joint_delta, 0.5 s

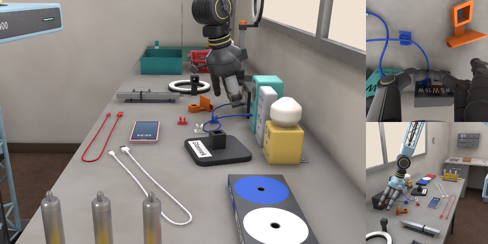R joints -5 48 12 113 -36 5 -57, 706 191 42, 25 15 -96, -26 96 9, 0, tips 0 -12 158, 30 109 169, 0 11 161, -30 108 169. Torso joints 577. Camera 722 -829 351, -15 93 -34, 99 16 1

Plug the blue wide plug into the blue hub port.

R522511525479488517479500t500503498i500494503m500494497r500494504
